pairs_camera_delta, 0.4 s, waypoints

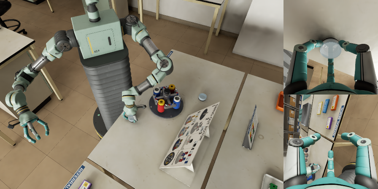R -549 228 1044, 52 85 2, -31 17 93, 63, tips 0 -39 147, 35 20 147, -35 20 147. L -67 159 1345, 5 63 77, 54 63 -55, 48, tips 0 32 146, 28 -16 145, -28 -16 146. Base. Camera 1159, -4 -63 -78

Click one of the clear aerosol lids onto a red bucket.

R: position x=+0 y=+0 z=+0 grip=+1 thumb thumb_x=+0 thumb_y=+0 thumb_z=+0 index index_x=+0 index_y=+0 index_z=+0 middle middle_x=+0 middle_y=+0 middle_z=+0 | L: position x=+0 y=-10 z=-12 grip=-15 thumb thumb_x=+0 thumb_y=-34 thumb_z=-18 index index_x=-40 index_y=+24 index_z=-28 middle middle_x=+41 middle_y=+23 middle_z=-29 | base forward=+0 left=+0 turn_left=+0.0
